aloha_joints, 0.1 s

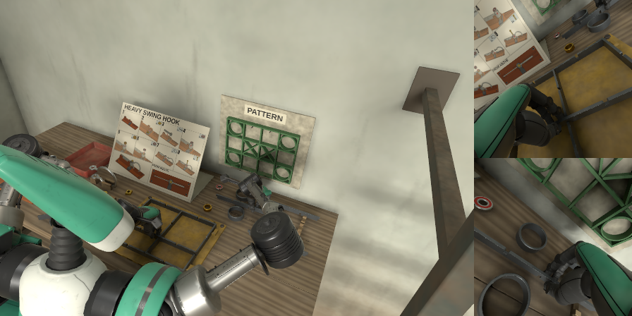R joints -27 132 34 94 85 -44 55, 665 -314 21, -1 -3 -100, 99 -17 -1, 3, tips 15 37 124, 25 55 126, 7 56 125, -10 40 66, -21 39 60. L joints 136 25 -103 133 68 -82 111, 422 -23 35, 3 -4 -100, -100 3 -3, 0, tips 14 -38 124, 28 -50 125, 4 -54 125, -9 -41 58, -20 -38 54. Torso joints 101. Base. Camera -197 -429 851, 80 18 -57, 26 -96 6
[2.372, 0.430, -1.801, 2.323, 1.192, -1.432, 1.932, 0.00, 0.014, -0.038, 0.124, 0.028, -0.050, 0.125, 0.004, -0.054, 0.125, -0.009, -0.041, 0.058, -0.020, -0.038, 0.054, -0.477, 2.307, 0.591, 1.648, 1.482, -0.769, 0.963, 0.04, 0.015, 0.037, 0.124, 0.025, 0.055, 0.126, 0.007, 0.056, 0.125, -0.010, 0.040, 0.066, -0.021, 0.039, 0.060, 0.101, 0.000, 0.000, 0.000]

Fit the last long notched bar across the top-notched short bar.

[2.382, 0.422, -1.820, 2.327, 1.187, -1.418, 1.948, 0.00, 0.020, -0.070, 0.108, 0.020, -0.037, 0.118, 0.005, -0.039, 0.116, -0.010, -0.041, 0.058, -0.020, -0.038, 0.055, -0.474, 2.304, 0.589, 1.653, 1.480, -0.769, 0.966, 0.00, 0.017, 0.060, 0.115, 0.022, 0.047, 0.121, 0.006, 0.045, 0.121, -0.010, 0.040, 0.064, -0.021, 0.039, 0.058, 0.101, 0.000, 0.000, 0.000]
